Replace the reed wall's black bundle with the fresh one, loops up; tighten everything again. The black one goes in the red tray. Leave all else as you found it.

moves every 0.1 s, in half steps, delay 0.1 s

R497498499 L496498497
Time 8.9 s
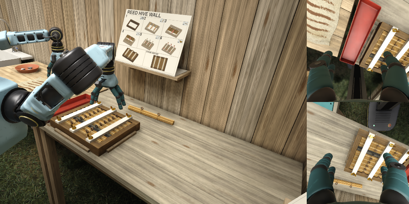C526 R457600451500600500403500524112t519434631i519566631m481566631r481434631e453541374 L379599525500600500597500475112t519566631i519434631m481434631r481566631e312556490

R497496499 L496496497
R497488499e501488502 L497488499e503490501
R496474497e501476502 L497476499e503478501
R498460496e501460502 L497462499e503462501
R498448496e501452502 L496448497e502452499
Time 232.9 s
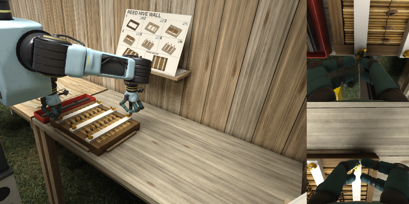C526 R480637495500600501581500441001t501496634i519513606m481512605r481488606e490555424 L384638478500600500580500440001t501504634i519487605m481488605r481513606e336551528

R461500455 L535500540
R447500480t499503498 L551500520t500496499
R446500508 L556500495e560504498
R458500536 L541500467t499500500e563508496
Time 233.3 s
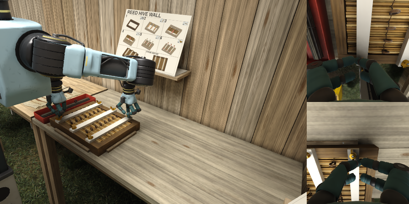C526 R473638491500600501581500441000t502505630i519513606m481512605r481488606e491554421 L390638482500600500580500441000t501497631i519487605m481488605r481513606e339550528

R479500550t499497501 L521500450
R504500550t498494502 L493500447t499503501
R529498541t498494502 L468500456t499504501
R548498518 L449500477t499504501
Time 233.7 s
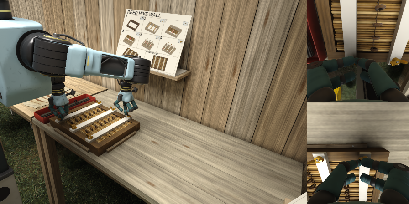C526 R472638499500600500581500441000t501500632i519513606m481512605r481488606e486556428 L392638475500600500580500440000t501498632i519487605m481488605r481513606e346552527

R553498493 L444500500
R540498465 L455498526
R523498449t499502499 L473498543
R494498446t499503499 L504498550
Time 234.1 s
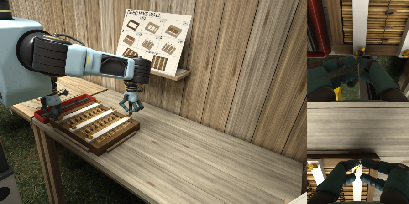C526 R480638496500600501581500441001t501496634i519513606m481512605r481488606e489555424 L384638477500600500580500441000t501504634i519487605m481488605r481513606e337551528

R470500452t499504498 L526500545t500496498
R450500474t499505498 L548500527t500495498
R443500498 L554500503
R453500527 L548500475
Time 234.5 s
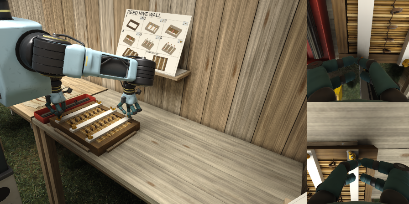C526 R474638491500600501581500441000t501504631i519513606m481512605r481488606e491555421 L390638483500600500580500441000t501497631i519487605m481488605r481513606e339549528

R471500544 L528500454e558512494
R497500551t499497501 L501500445t499503501e539516493
R521500545 L476500449t499504502e516514496
R543498525t499496501 L455500470t499504502
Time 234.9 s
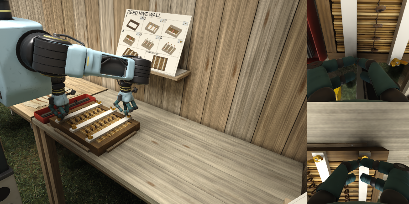C526 R472638498500600500581500441000t501503631i519513606m481512605r481488606e487556428 L392638475500600501580501441000t501498632i519487605m481488605r481513606e346552527

R551498503t499497501 L446500492t499503501
R543498482t499497500 L455500513t500502500
R525500471 L471500522t500500499
R509502470t499500499 L486502525t500499499
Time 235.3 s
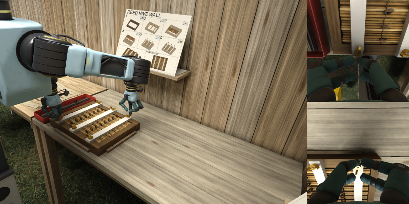C526 R479638498500600500581500441000t501497633i519513606m481512605r481488606e488556426 L385638476500600500580500441001t501504634i519487605m481488605r481513606e340551528

R503502471t499503498 L494502523t500497499
R499502476t499503499 L500502522
R495502478t499503498 L503502519
R493504483t498504498 Lt500494498
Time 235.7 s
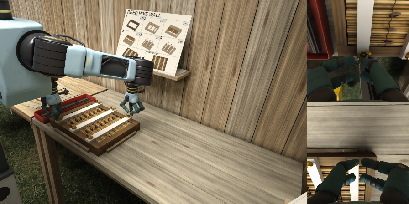C526 R480638494500600501581501441001t503496634i519513606m481512605r481488606e490555423 L384638478500600499580500440003t501506634i519487605m481488605r481513606e337550528

R493504488t497505497 Lt500493498
Rt497505497 Lt500492497
Rt497506497 Lt500491497
Rt496506496 Lt501490497
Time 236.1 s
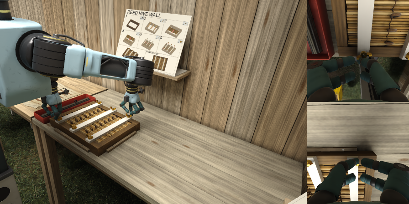C526 R480638494500600502580501441001t504496635i519513606m481512605r481488606e490555422 L384638479500600499580500440001t501505634i519487605m481488605r481513606e337549528

Rt496507496 Lt501489496
R495504496 L501502506
R500504504t495508495 L498502496
R501496511t495509495 L497494490t501489495
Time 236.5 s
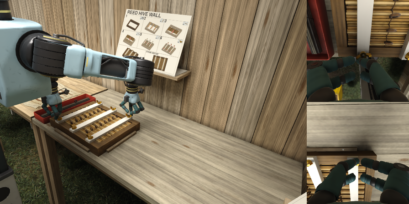C526 R480638494500600501580501441000t503497634i519513606m481512605r481488606e490555423 L384638478500600500580500440000t501503633i519487605m481488605r481513606e337550528

R499480512t495509494 L496478488t501489495
R496458509 L500458491t501491496
R496440505t498500499 L506440495t500497499
R497426490t499496502 L513426511t499505503e491454505
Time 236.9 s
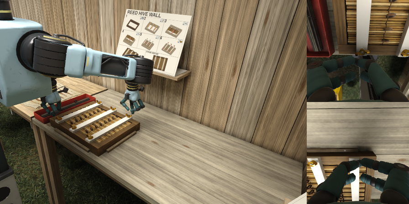C526 R480633496500600500581500441000t501506630i519513606m481512605r481488606e490553424 L384632477500600500580500441000t502492629i519487605m481488605r481513606e337548529

R500412470t500495502e525452471 L524414537t499507503e479440507
R502410447 L518412565t500506503e449432502
R502418422 L501418588
R500432410 L490430598
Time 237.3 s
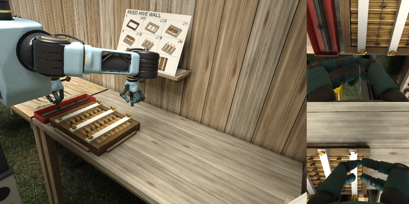C526 R480618490500600501581500441000t501501632i519513606m481512605r481488606e496545416 L387618486500600500580500441000t501499632i519487605m481488605r481513606e329537529

R500444410 L492444597t500501500
R501456420 L499456584
R502468436 L503468571
R501478454 L504478550
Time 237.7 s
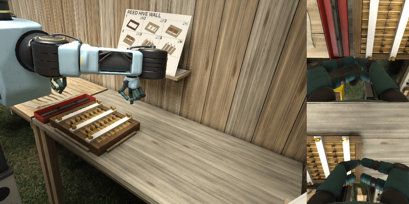C526 R480610476501600501581500441000t501501632i519513606m481512605r481488606e500541402 L386610501500600500580500441000t501500632i519487605m481488605r481513606e317533526

R500488475 L503488528
hold
L498498501
hold
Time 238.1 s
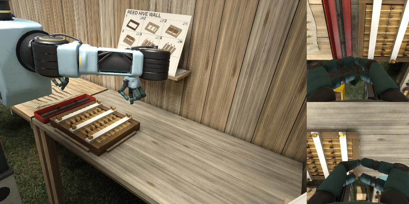C526 R481608473500600500581500441000t501501632i519513606m481512605r481488606e501541400 L386608505500600500580500441000t501500632i519487605m481488605r481513606e316533526

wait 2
Lt502510503i500495508m500494508r500505508
Lt506530506i500479521m500479521r500521521
Lt513552503i500459526m500459526r500541526
Lt514553497i500453518m500453518r500547518
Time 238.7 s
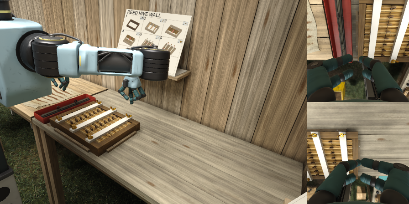C526 R481608473500600500581500441000t501501632i519513606m481512605r481488606e501541400 L386608505500600500580500441040t507527638i519470624m481471624r481529624e316533526

Lt510538493
Lt506520494i500480500m500480500r500520500
Lr500508499
hold
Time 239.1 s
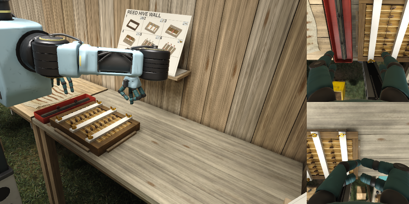C526 R481608473500600500581500441000t501501632i519513606m481512605r481488606e501541400 L386608505500600500580500441112t518565632i519435631m481435631r481565632e316533526

Rt500499500
Rt502490504i500505508m500506509r500494508
Rt507470507i500521522m500521522r500478522
Rt511450503i500540525m500541525r500459525
Rt514450498i500547518m500547518r500453518
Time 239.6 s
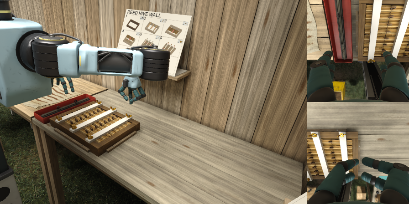C526 R481608473500600500581500441024t505483638i519523619m481523619r481477619e501541400 L386608505500600500580500441112t518566632i519434631m481434631r481566631e316533525

Rt509462493i500535507
Rt505478494i500520500m500520500r500480500
Rt503490496
hold
